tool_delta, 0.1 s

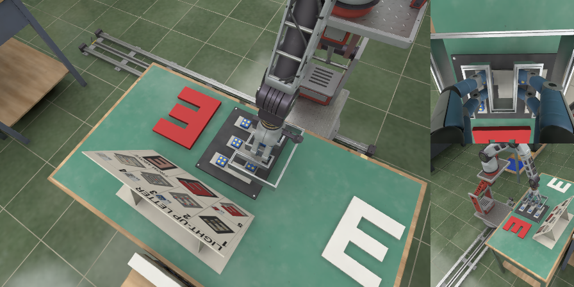R 107 721 349, 0 100 0, -51 1 -86, 45, tips 18 -30 146, 18 31 146, -18 31 146, -18 -30 146. Base. Camera 801, -7 89 45, 100 7 0

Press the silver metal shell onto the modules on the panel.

R453505501500500501485t500524492i500464486m500464486r500535486 B500500500
